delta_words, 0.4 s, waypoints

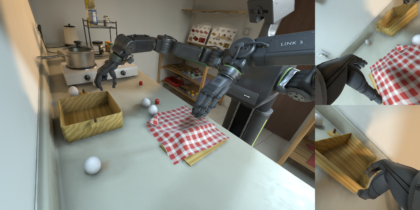R -208 297 624, 0 100 0, -86 0 -52, 42, tips 13 11 105, 20 66 106, 5 66 105, -8 34 56, -18 32 50. L 177 258 420, 0 100 0, 84 0 55, 81, tips 13 10 103, 18 -89 104, 3 -90 105, -11 -90 102, -24 -88 86. Base. Camera 403, 4 52 86, 100 -7 0

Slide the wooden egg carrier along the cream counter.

R right 0 close 21t501518497i500490498m500490498r500500498l500500498 L right 0 tipaway 0 B500500500
